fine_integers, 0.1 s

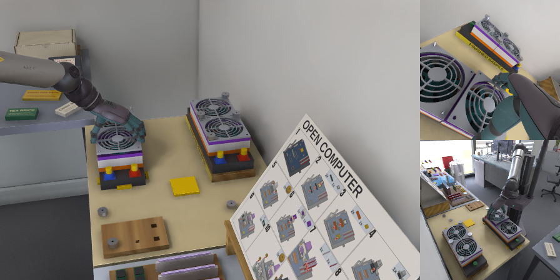R 511 162 95, 1 0 -100, 98 -19 1, 96, tips 16 -20 119, 21 113 120, 3 112 123, -13 111 119, -28 103 103. Base. Camera 245 -1001 848, 36 76 -54, 91 -41 2
51111,16211,9468,24146,19993,197,9600,1560,-1950,11915,2129,11259,12031,342,11238,12257,-1261,11125,11930,-2762,10269,10316,0,0,0

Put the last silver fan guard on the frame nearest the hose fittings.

51150,16177,8492,24143,19992,189,9600,1392,-1599,12019,2131,10978,12177,332,11057,12310,-1256,10801,12044,-2795,10397,10228,21,6,-1
